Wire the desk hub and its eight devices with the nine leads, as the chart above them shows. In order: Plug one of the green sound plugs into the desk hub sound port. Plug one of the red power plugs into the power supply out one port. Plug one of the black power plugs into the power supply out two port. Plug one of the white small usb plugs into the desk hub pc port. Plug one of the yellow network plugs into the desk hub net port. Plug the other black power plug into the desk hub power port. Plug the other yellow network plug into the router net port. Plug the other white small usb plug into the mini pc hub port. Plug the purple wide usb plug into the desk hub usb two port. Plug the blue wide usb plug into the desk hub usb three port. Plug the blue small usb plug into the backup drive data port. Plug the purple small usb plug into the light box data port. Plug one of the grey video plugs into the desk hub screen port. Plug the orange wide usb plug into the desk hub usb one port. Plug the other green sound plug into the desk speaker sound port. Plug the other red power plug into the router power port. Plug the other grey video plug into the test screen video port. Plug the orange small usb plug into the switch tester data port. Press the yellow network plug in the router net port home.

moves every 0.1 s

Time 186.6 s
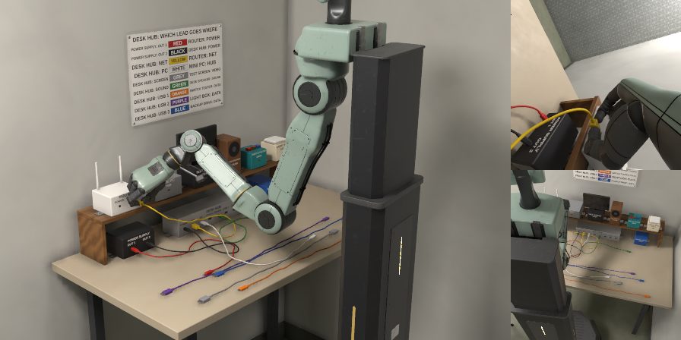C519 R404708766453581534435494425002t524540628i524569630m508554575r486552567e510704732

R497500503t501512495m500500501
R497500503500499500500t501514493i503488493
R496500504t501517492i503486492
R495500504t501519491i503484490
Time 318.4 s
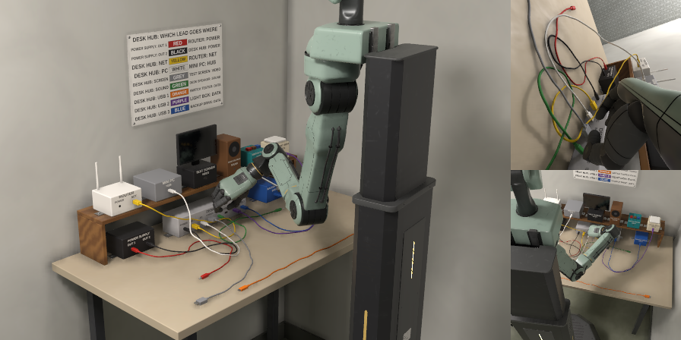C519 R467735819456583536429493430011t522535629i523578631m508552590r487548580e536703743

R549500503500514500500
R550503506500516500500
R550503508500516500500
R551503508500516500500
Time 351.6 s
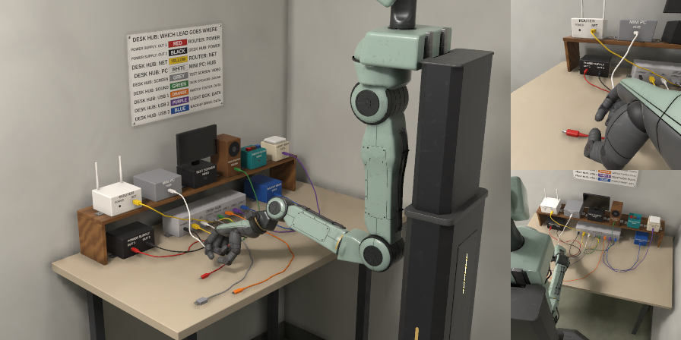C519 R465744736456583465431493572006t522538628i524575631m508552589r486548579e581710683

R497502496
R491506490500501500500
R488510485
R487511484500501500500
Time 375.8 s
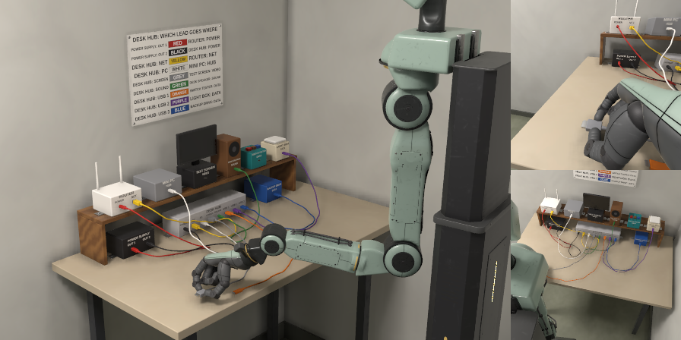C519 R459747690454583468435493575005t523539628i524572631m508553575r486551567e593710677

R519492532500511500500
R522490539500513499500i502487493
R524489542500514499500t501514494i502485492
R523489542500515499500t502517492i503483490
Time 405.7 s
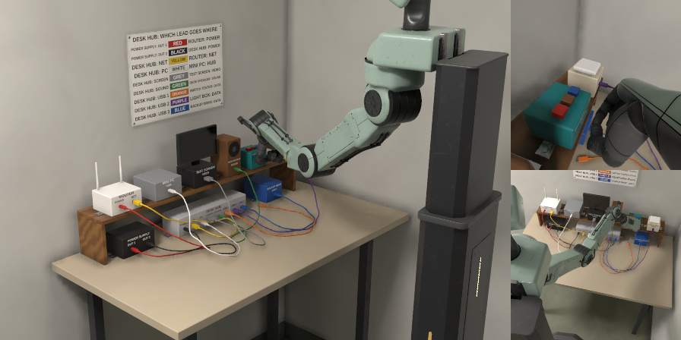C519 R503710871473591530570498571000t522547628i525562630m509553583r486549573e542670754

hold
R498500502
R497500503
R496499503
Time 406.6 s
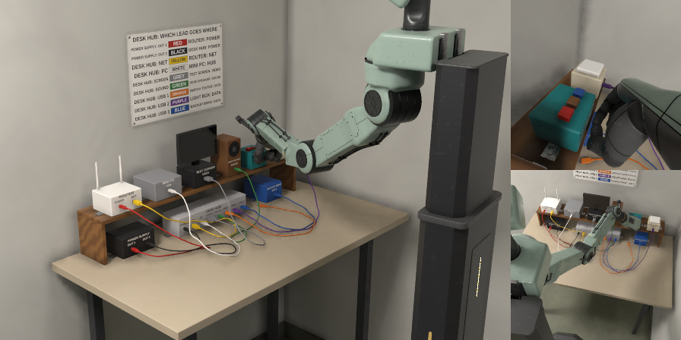C519 R502710872473591530570498571000t522547628i525562630m509553583r486549573e540667756

R509500491i500499499
R519501483t500499500i500502500m500500501r500500501
R527505478500497500500t500495500i499507500m499499504r500499504
R531509478501494500500t500493500i499510500m499500506r500499506
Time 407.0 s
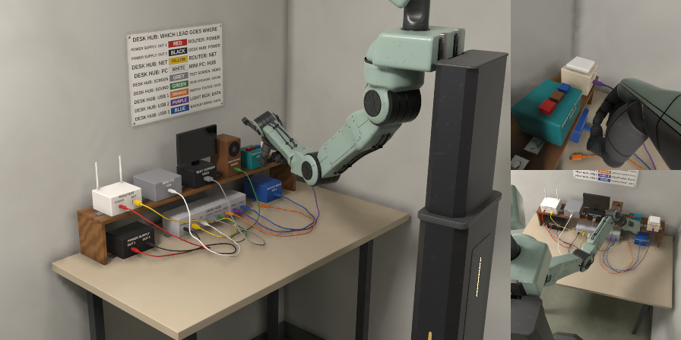C519 R509710866472591530569498572000t522545628i525565630m508552584r486549575e546677750

R533519481501490499500m500500506
R533527486502486499500m500500503
R527535491502487500500m500500501
R520541494501490500500
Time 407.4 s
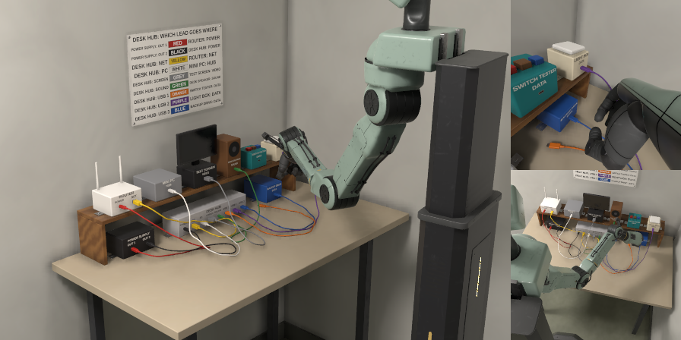C519 R522722860468591527555495583003t522540628i524573630m508552589r486548579e558690739

R516543496501491500500
R514543496502492500500
R513537496502493500500
R510528497501495500500
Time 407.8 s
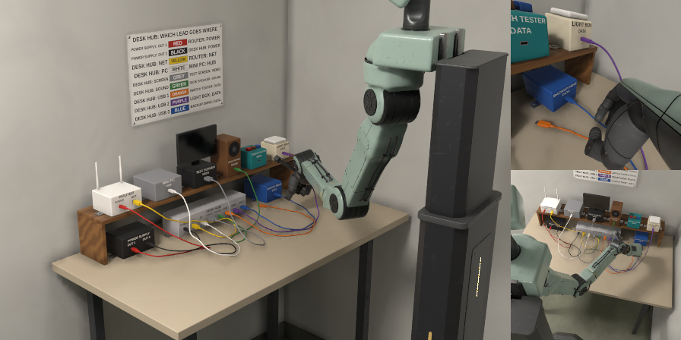C519 R528740858465591524544493589003t522540628i524573630m508552589r486548579e565695733

R506515498
R501505499500499500500
hold
hold
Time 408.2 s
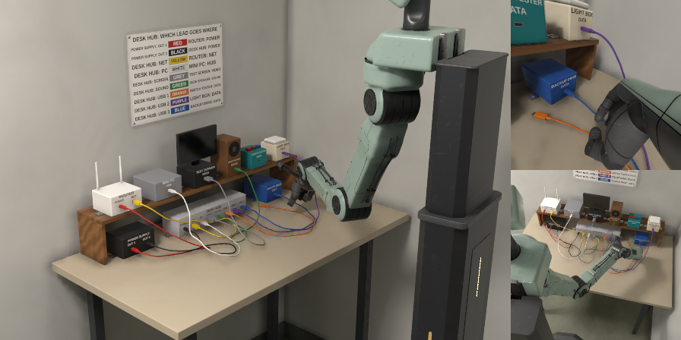C519 R530744858464591523542493591003t522540628i524573630m508552589r486548579e566696733

R495507504500502500500
R489515508500504500500
R487519509500504500500
R488518507501503500500
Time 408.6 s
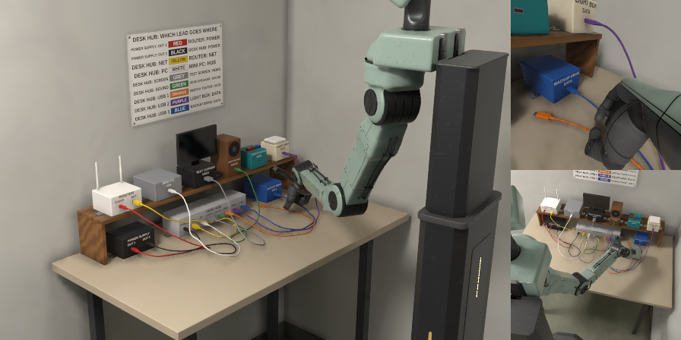C519 R526749860465591525546493589003t522540628i524573630m508552589r486548579e563693737

R493515504501502500500
R498512501
R500507500
Rt500500501
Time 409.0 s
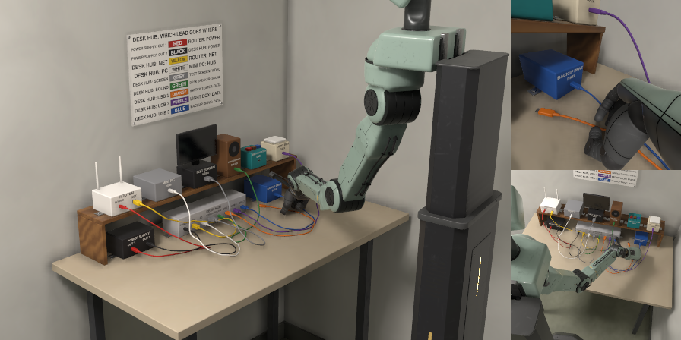C519 R524753862466590526547492588003t523541627i524573630m508552589r486548579e561691739

Rt499500502
Rt499500503
Ri500499500
Rt499503501i500495500
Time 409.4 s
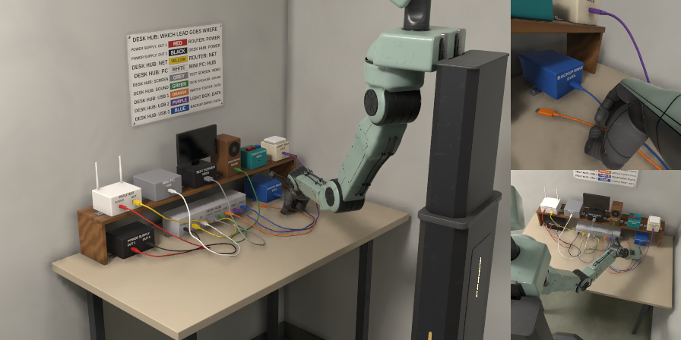C519 R524753862466590526547493588002t523541628i524573630m508552589r486548579e561691739

Rt499503501
Rt499503501i500495500
Rt499502501i501495500
Rt499502501i501495500
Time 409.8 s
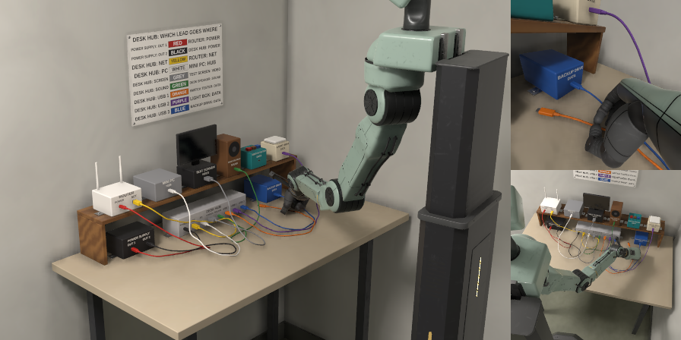C519 R524753862466590526547493588000t524545628i525567631m508552589r486548579e561691739

Ri501495500
Rt498502501i500495499
Rt498502501i500495499
Rt498503501
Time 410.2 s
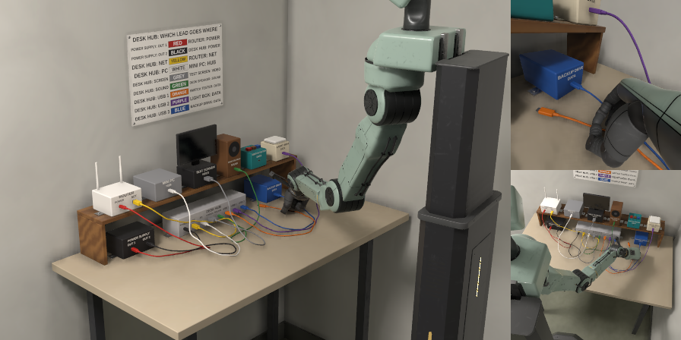C519 R524753862466590526547492588000t523546628i525562631m508552589r486548579e561691739

R502505499t499503501i500499500
R506502493t499500500i501498498
R511499486t499504498i501494496m500500497r500500498
R514496480500501500500t500507496i502490494m500500496r500500496
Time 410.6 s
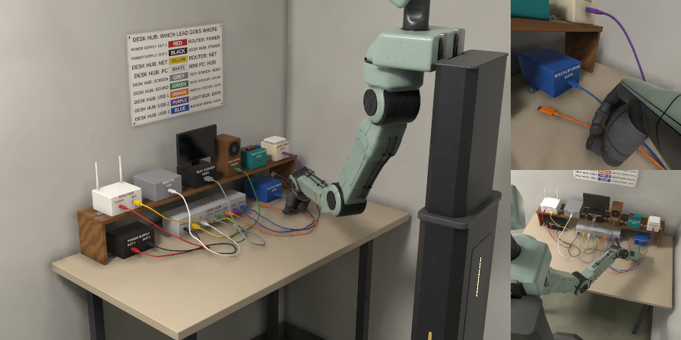C519 R526753859466590526547493588000t523547628i525563631m508552589r486548579e563694735

R515493478500502500500t500508496i502490494
R516495477500502500500m500500496r500500496
R517498476500503500500m500500496r500500497
R518499476499504500500m500500496r500500497
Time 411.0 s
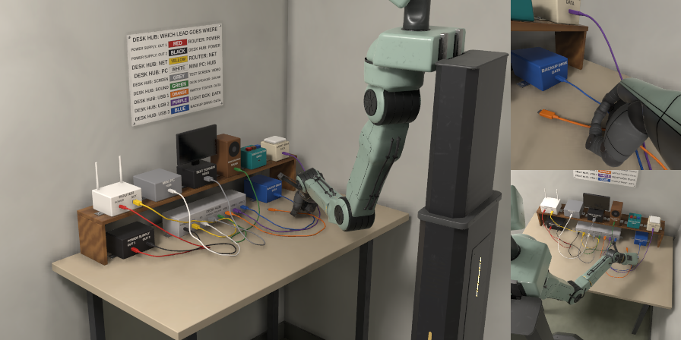C519 R533751849467590528551492586000t524547628i526562631m508552583r486548574e568701723

R518499475499504500500m500500496r500501497
R518499475500505500500m500500496r500501497
R518499475500505500500m500500496r500501497
R516500476500504500500m500501497r500501497
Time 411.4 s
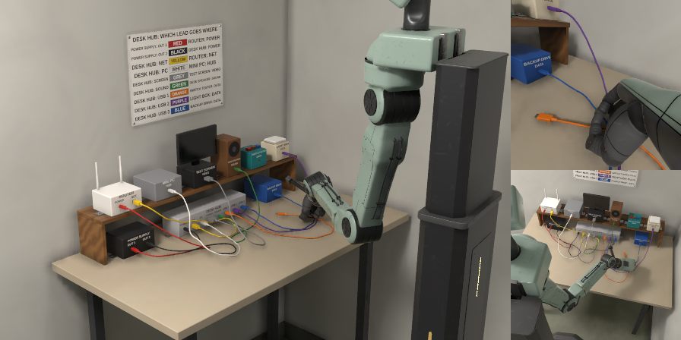C519 R542750838469590530557493582000t524547628i526562631m508552578r486550570e572705712

R515502478
R514504481499502500500m500502499r500502498
R512506483m500501499
R511507485t499507496
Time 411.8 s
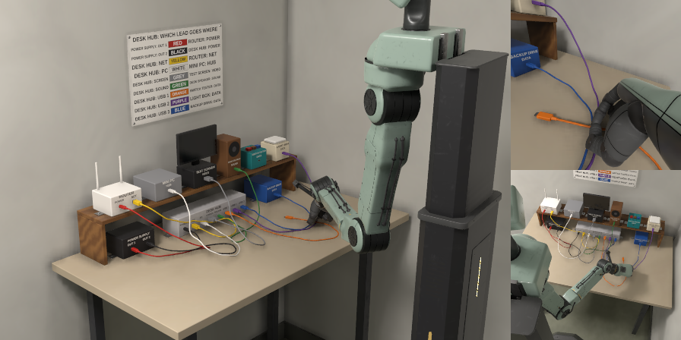C519 R547751830469590530559493580000t524547628i526562631m508554576r486551568e575708703

R510507487t499504498i500494496
R506505491500500499500
Rt499505498
Rt500506497i502493495
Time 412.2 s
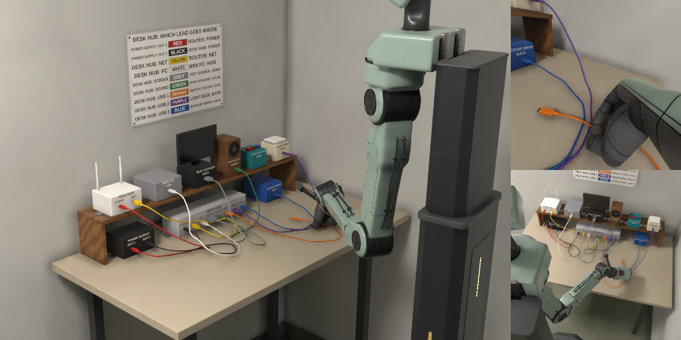C519 R551753826470590531559492580000t523546628i525562631m508554576r486552567e577709699

Rt500507497i502492495
hold
Rt499504498i500496496m500499503r500499503
Rt498498499i498505498m500499507r500497507
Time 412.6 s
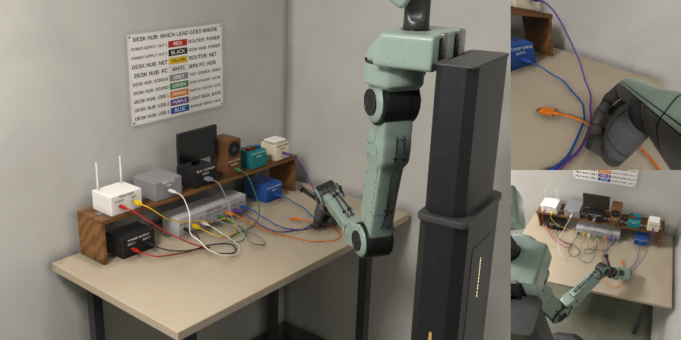C519 R551753825470590531559493580000t524547628i526562631m508554576r486552568e577709699

Rt498493500i497510499m500498510r500498508
Ri498511500r500499507
Rt499492502i499507501m500500503r500499506
Rt499493502m500500503
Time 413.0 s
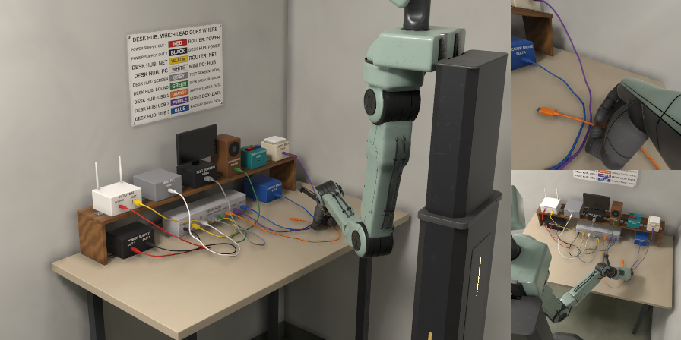C519 R551753826470590530559493580001t523542627i524573630m508552586r487549577e577709699

hold
Rt499495503m500500503
Rm500501502
R499500500t499496503
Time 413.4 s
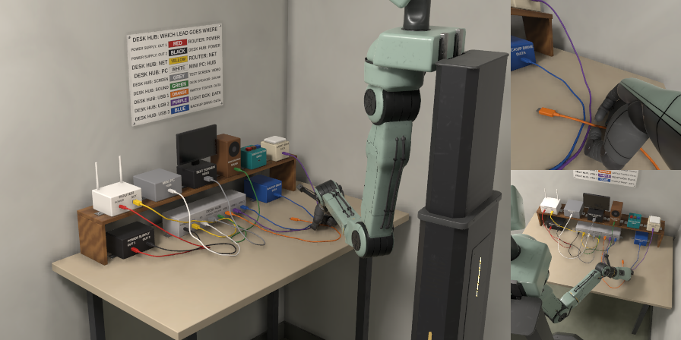C519 R551753826470590530559493580004t523539628i524574630m508552589r487548579e577709699

R499492500
R499483500
R500478500t500501500
R500479500t500503499
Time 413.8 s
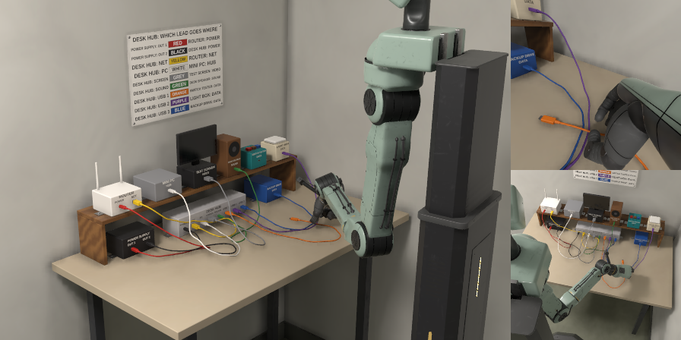C519 R551746825470590530559493580007t522537630i524574630m508552590r487548579e576708699

R500488500
Rt500502499
hold
R500499500
R499499501t500499500i500501500
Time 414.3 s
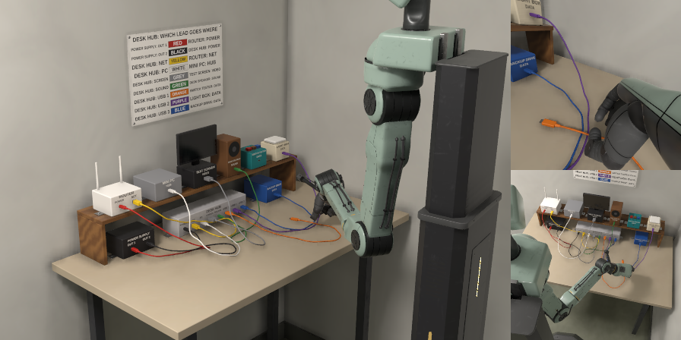C519 R551744825470591530559493580005t522539629i524574630m508552590r487548579e576708700

R495498504498498499500
R490497508496495498500
R486499511494493497500
R483501513493493497500
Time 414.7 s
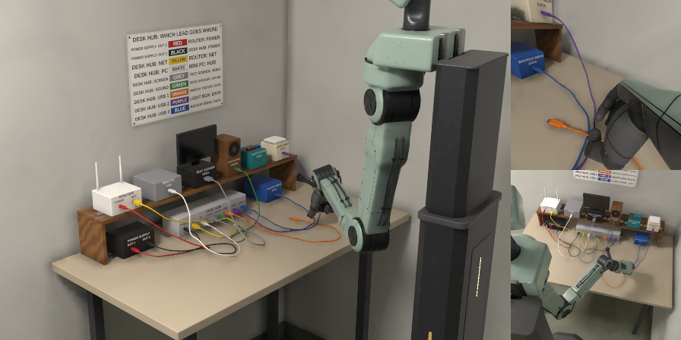C519 R547743828471593523554496584006t522538629i524575630m508553590r487548579e574707706

R485502511494494497500
R490503508495495498500
R495502504
R499500501500499500500
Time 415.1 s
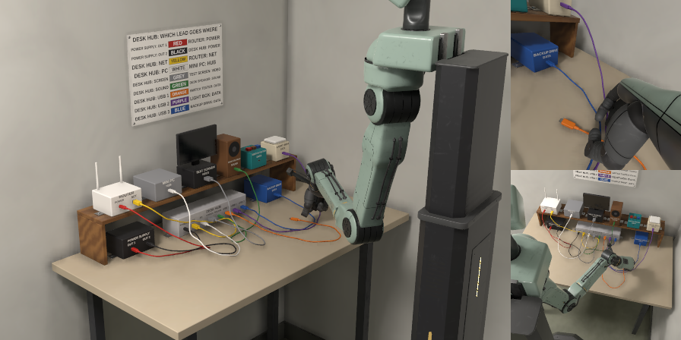C519 R542744832473595515548500588006t522538629i524575630m508553590r487548579e572705713

hold
R500500499
R498501501
R490507506
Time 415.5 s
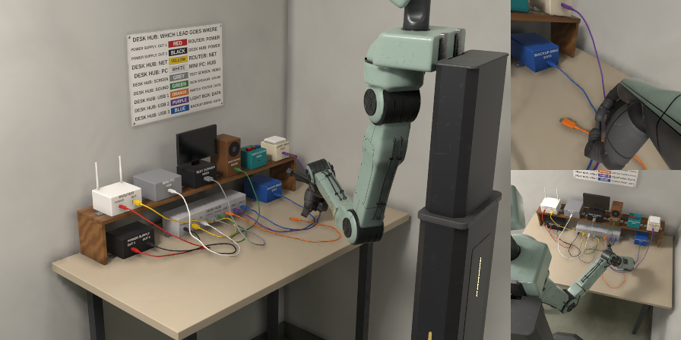C519 R542745832473595515547500588006t522538629i524575630m508553590r487548579e572705713

R482513510
R480516511
R484517509
R491516505
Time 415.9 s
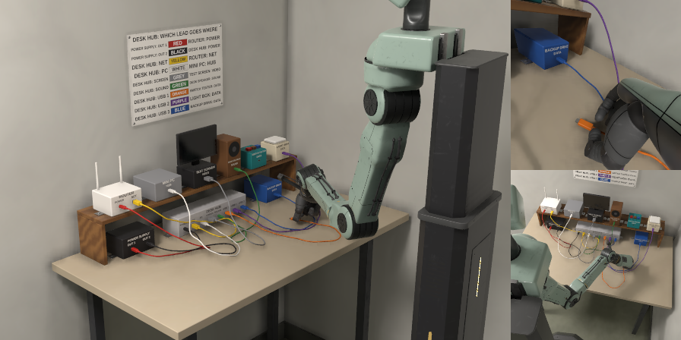C519 R534752836473595515547500588006t522538629i524575630m508553590r487548579e568703718

R497513501
R500508500
Rt500499501
hold
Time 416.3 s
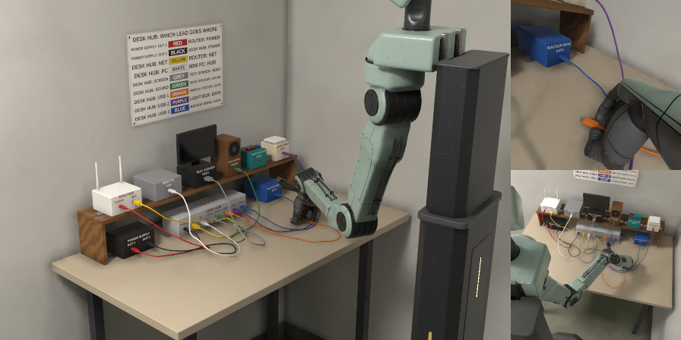C519 R533754837472595515547500588005t522539628i524574630m508553590r487548579e568702719

Rt500498502
Rt500500502i500499501
Rt500503502i500496501
Rt500503501
Rt500503501i500495500
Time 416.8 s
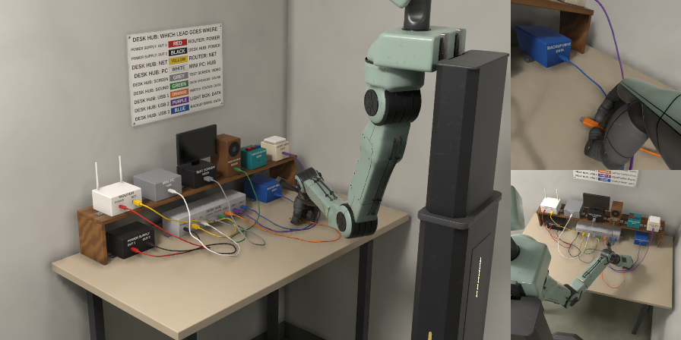C519 R533754837472595515547500588003t522540628i524572631m508553590r487548579e568702719

Rt500503501i501495500
Rt500498501i500499500
Rt500507497i501493496m500500498r500500499
Rt502515492i503486491m500499496r500500496
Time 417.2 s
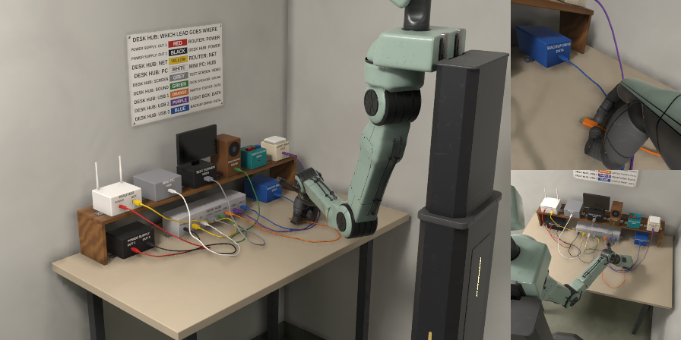C519 R533754837472595515547499588001t523541627i524569630m508553589r487548579e568702719

R500505499t502521488i504481487
R501498499t502520490m500500496r500500496
R500491499t502521490i502480488m500500496r500500497
R500485500t503519491i503481489m500500496r500500497
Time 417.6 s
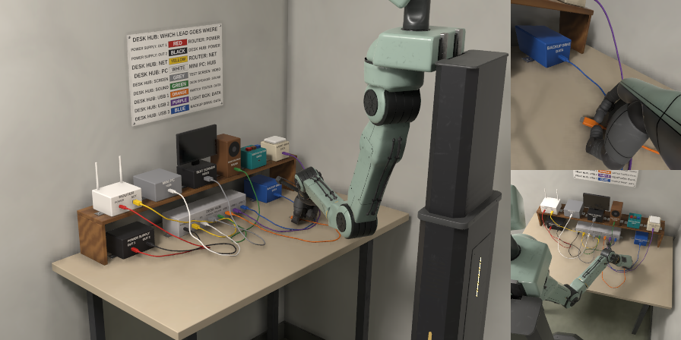C519 R533752837473595515547500588000t522543627i526567629m508552584r487548574e568703718

R500485499t503515493i502486492m500500496r500501497
R501490500t503511495i501490495m500500496r500501497
Rt503508497i501492496m500500496r500501497
Rt502508496m500500497r500501497
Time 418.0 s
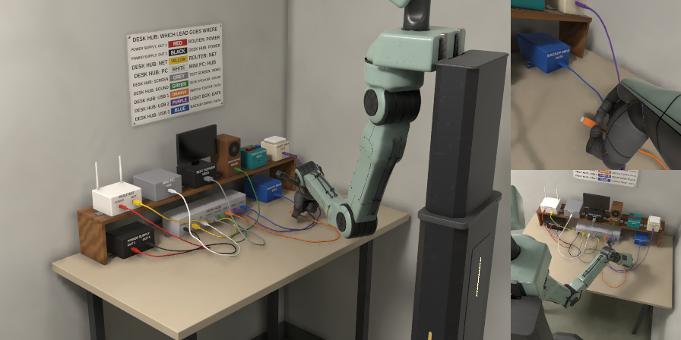C519 R533748836473595515547500588000t522543628i525567630m508552579r487549570e568703719

Rm500501497r500501497
R500499500
R499488503500502499500m500502499r500502499
R498474507499504499500
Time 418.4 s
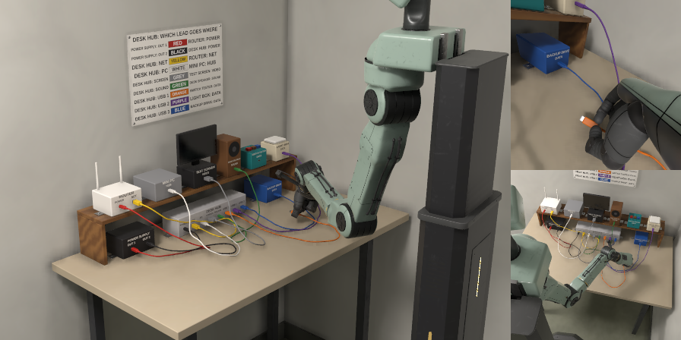C519 R533746837473595515548499587000t523543628i525566630m508553576r486551567e567702719

R497463511499506500500
R497457512500506500500t501509495
R494454515500506499500t502511494i502492496
R490456518499507499500t502514492i502489494
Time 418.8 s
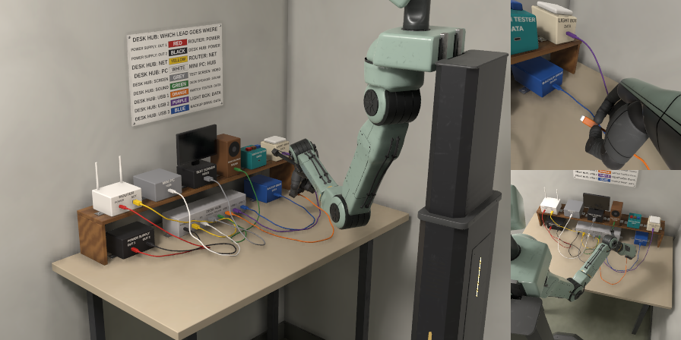C519 R532728842475595518556499583000t523543628i525566629m508554576r486552567e563698728

R483461522499506499500t502516491i502487492
R477467525499505499500t503518489i503485491
R472473527499504499500t502515491i501488493m500500499r500500499
R469477529500503500500t502511493i497492495
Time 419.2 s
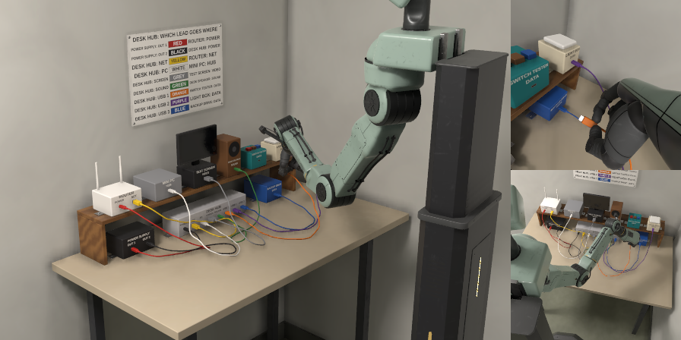C519 R524714852477596518563500578000t523543628i528566629m508554576r486552567e553686742

R469484528500503500500t503512493i499491495
R472491526t503515491i498488493
R475498522501501500500t504517489i501486492
R480504518t504520487i502484490m500500501r500500501
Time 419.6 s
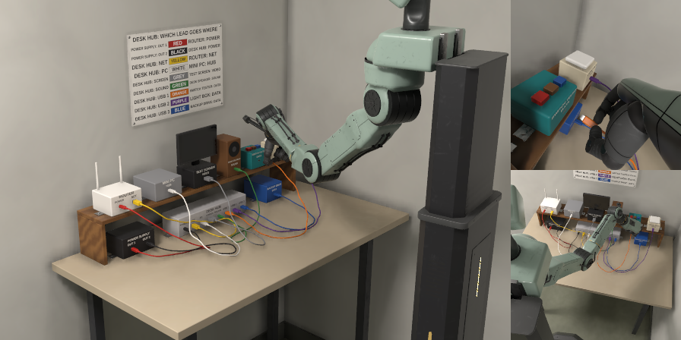C519 R509709865479596518566500576000t522543629i525566630m508554575r486552566e544672754

R489504511t505522486i504483489
hold
R500501500t504521486i503484490
Rt504517489i503487493m500500499r500500499
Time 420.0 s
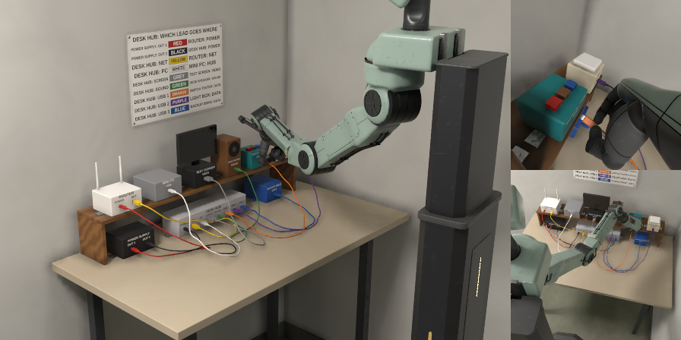C519 R506710868478596519566500575000t522543629i525566630m508554576r486552567e542668756

Rt503513492i501491496m500501498r500501498
Rt503510494i501494498
Rr499500500
R501500499m500499501r500499501
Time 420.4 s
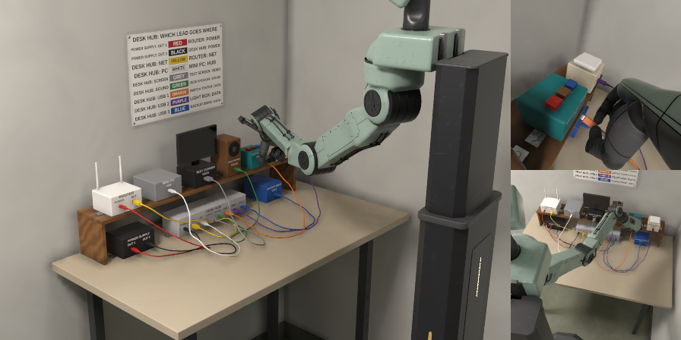C519 R506710868478596519566500576000t523543629i525566630m508555574r486553566e542668756

R509502491
R519504482500499500500
R526507475500497500500t503512492i502492496m500500501
R531509471500497501500t503515490i502490494
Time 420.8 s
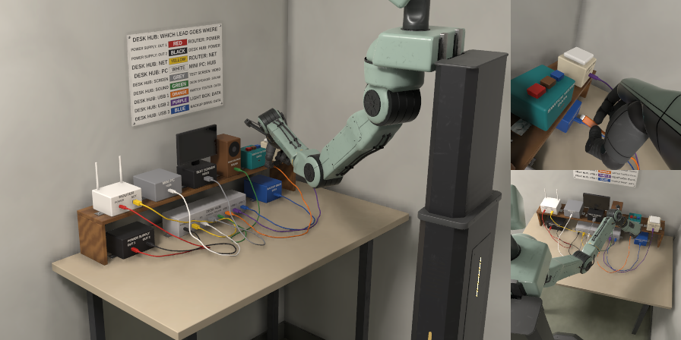C519 R513712861478596519564499577000t523543629i525566630m508554575r486552567e548678749

R532514470500497501500t503518489i502487493
R529520471500497500500t504520487i503485491
R525528473500497500500t504522485i503483489
R519534477500496500500
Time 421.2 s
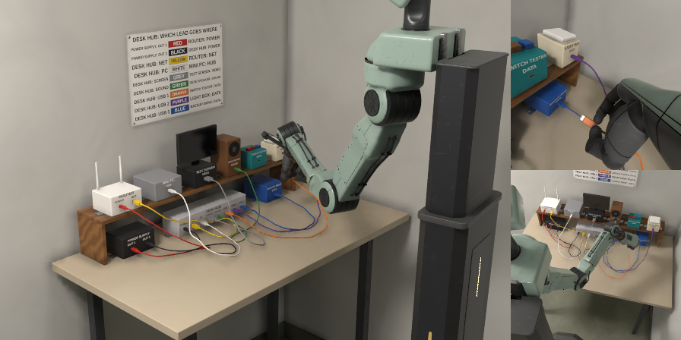C519 R526720848476595519560499580000t523543629i525566630m508554576r486552567e558692735

R515538481500496500500i504483490
R511540485499496500500
R507540487500497501500t504520487i503486492
R506539488500497501500t504518488i502488493
